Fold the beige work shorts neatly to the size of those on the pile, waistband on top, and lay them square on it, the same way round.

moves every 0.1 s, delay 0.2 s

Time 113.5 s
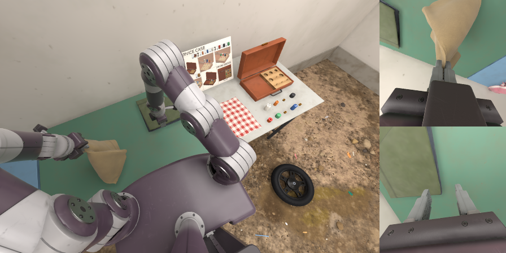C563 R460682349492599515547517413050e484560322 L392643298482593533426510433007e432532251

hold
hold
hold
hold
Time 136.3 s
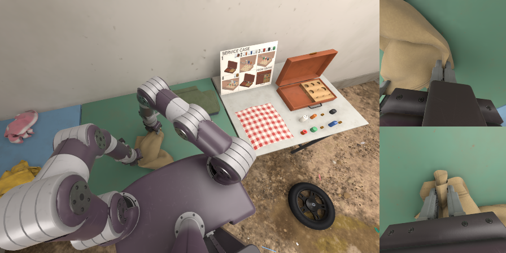C563 R447713347500600500588500453022e472593327 L426708303496599517409503459007e434584278

hold
hold
R501497499
R501494499
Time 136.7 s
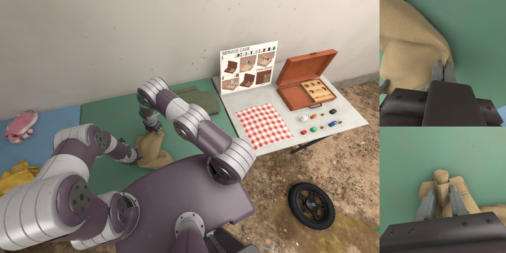C563 R447713347501600500588500453030e472593327 L426708303496599517409503459007e434584278

R501493499
R501492499
R501492500
R500493500
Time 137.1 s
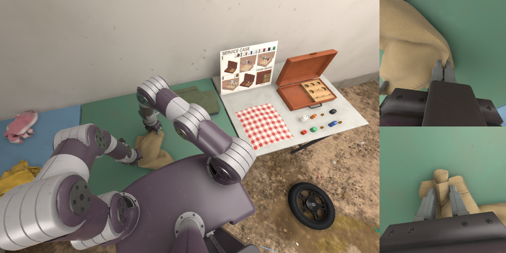C563 R447711347501600500588500453030e472590327 L426708303496599517409503459007e434584278

R501496499
R501498499
hold
hold
